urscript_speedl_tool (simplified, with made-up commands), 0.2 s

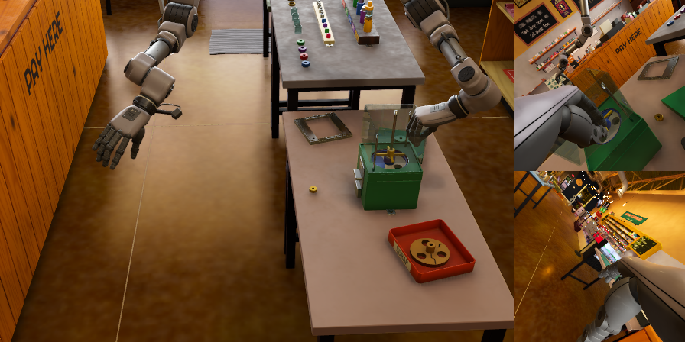R -360 959 1399, -36 90 -24, -35 -37 -86, 96, tips 15 -12 123, 26 105 124, 5 106 125, -16 106 122, -40 102 103. L 442 988 1531, -22 97 4, 96 22 -19, 0, tips 15 -42 124, 21 -55 125, 5 -52 125, -11 -48 121, -29 -50 110. Base. Camera 1179, 0 58 81, 100 1 0

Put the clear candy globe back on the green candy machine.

right: speedl(in_tool([0.000, 0.000, 0.000, 0.00, 0.00, 0.00]), a=5)
right: rq_move(0)
right: set_thumb([0.000, 0.000, 0.000])
right: set_index([0.000, 0.000, 0.000])
right: set_middle([0.000, 0.000, 0.000])
right: set_ring([0.000, 0.000, 0.000])
right: set_little([0.000, 0.000, 0.000])
left: speedl(in_tool([-0.002, 0.013, 0.057, 0.04, 0.00, 0.05]), a=5)
left: rq_move(255)
left: set_thumb([0.000, 0.000, 0.000])
left: set_index([0.000, 0.000, 0.000])
left: set_middle([0.000, 0.000, 0.000])
left: set_ring([0.000, 0.000, 0.000])
left: set_little([0.000, 0.000, 0.000])
set_base([0.000, 0.000, 0.00])
